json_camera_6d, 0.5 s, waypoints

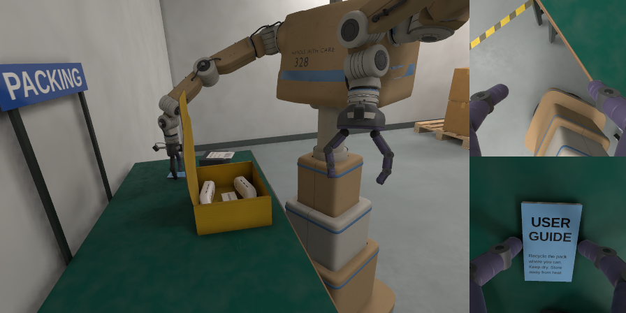R -255 74 1167, 8 93 35, 5 -36 93, 57, tips 0 -34 146, 0 39 147. L 260 39 565, -8 100 4, -90 -9 43, 80, tips 0 48 146, 0 -48 147. Base. Camera 475, -8 -93 -35
{"right": {"position": [-0.255, 0.074, 1.167], "rotation": [-0.996, 0.056, 0.076, 0.051, -0.358, 0.932], "gripper": 0.057, "thumb": [0.000, -0.034, 0.146], "index": [0.000, 0.039, 0.147]}, "left": {"position": [0.260, 0.039, 0.565], "rotation": [-0.431, 0.007, -0.902, -0.899, -0.088, 0.429], "gripper": 0.080, "thumb": [0.000, 0.048, 0.146], "index": [0.000, -0.048, 0.147]}, "base": [0.000, 0.000, 0.000]}

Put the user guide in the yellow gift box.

{"right": {"position": [-0.255, 0.064, 1.164], "rotation": [-0.995, 0.057, 0.076, 0.051, -0.356, 0.933], "gripper": 0.036, "thumb": [0.000, -0.026, 0.145], "index": [0.000, 0.030, 0.146]}, "left": {"position": [0.259, 0.039, 0.565], "rotation": [-0.431, 0.006, -0.902, -0.899, -0.088, 0.429], "gripper": 0.080, "thumb": [0.000, 0.049, 0.147], "index": [0.000, -0.048, 0.147]}, "base": [0.000, 0.000, 0.000]}
